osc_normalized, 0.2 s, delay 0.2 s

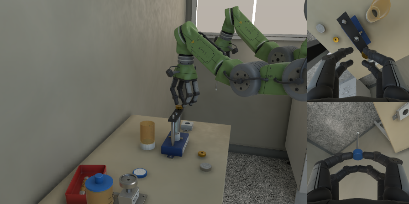R 537 -415 250, 31 -15 -94, 43 90 0, 17, tips 18 -16 131, 18 17 131, -18 5 130, -18 -6 130. L 529 -21 179, 1 1 -100, 92 -39 1, 22, tips 18 19 147, 18 -19 147, -18 -19 147, -18 18 146. Base. Camera 119 941 519, 47 -83 -31, -87 -49 0

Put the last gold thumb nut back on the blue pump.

[0.000, 0.000, 0.000, 0.000, 0.000, 0.000, 0.96, 0.000, 0.000, 0.000, 0.000, 0.000, 0.000, 0.000, 0.000, 0.000, 0.000, 0.000, 0.000, -0.147, 0.083, -0.033, -0.009, -0.002, 0.564, 0.65, 0.000, 0.000, 0.000, 0.000, 0.000, 0.000, 0.000, 0.000, 0.000, 0.000, 0.000, 0.000, 0.000, 0.000, 0.000]
